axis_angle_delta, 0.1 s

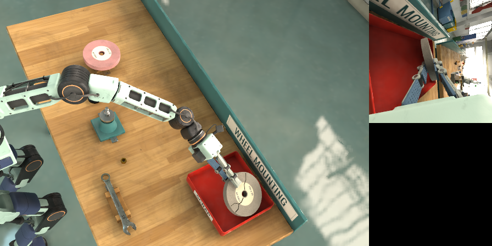R 688 -569 94, 29 -84 -47, 15 -44 88, 20. Camera 108 -882 1324, 38 40 -83, 84 -53 13

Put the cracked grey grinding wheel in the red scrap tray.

position: -0.2 0.6 -1.1; rotation: -0.95 -0.29 -0.10 0.9; gripper: 0.0
